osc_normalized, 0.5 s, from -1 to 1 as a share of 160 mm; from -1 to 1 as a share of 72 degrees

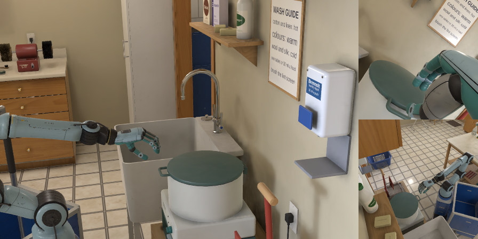R 511 325 471, 41 41 -82, 58 57 58, 36, tips 17 29 148, 25 82 150, 5 83 149, -15 84 145, -33 85 130. Camera 1566 -1028 1210, -52 78 -33, 84 55 -3

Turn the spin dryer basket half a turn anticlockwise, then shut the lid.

[-0.002, -0.004, 0.039, 0.000, 0.000, 0.000, 0.37, 0.000, 0.000, 0.000, 0.000, 0.000, 0.000, 0.000, 0.000, 0.000, 0.000, 0.000, 0.000, 0.000, 0.000, 0.000]
